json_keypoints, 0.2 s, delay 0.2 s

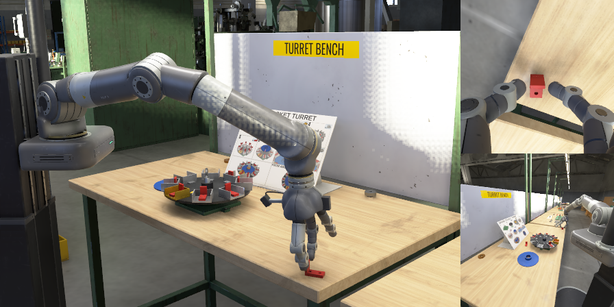R 751 -325 907, 8 0 -100, 35 94 3, 30, tips 0 -28 176, 30 124 157, 0 26 178, -30 125 157. Base. Camera 675 -1547 1450, -8 97 -23, 100 8 -3
{"arm": {"points": [742.1, -325.0, 1026.6, 742.3, -348.0, 906.1, 759.9, -301.1, 907.7], "thumb": [0.0, -27.8, 175.5], "index": [30.3, 124.4, 157.3], "middle": [0.0, 25.6, 178.3], "ring": [-30.3, 124.8, 156.8]}, "base": [0.0, 0.0, 0.000]}

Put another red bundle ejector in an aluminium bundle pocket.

{"arm": {"points": [741.5, -324.2, 1021.4, 742.2, -346.3, 901.0, 759.1, -301.2, 902.5], "thumb": [0.0, -26.4, 175.5], "index": [30.3, 124.5, 157.6], "middle": [0.0, 23.1, 178.2], "ring": [-30.3, 124.4, 157.4]}}
